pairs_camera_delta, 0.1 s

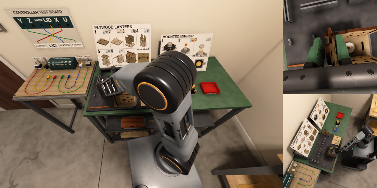R -165 -45 679, -5 -13 99, 100 -5 4, 26. Camera 679, 0 -60 -80

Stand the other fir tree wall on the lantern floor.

position x=+0 y=-10 z=-11
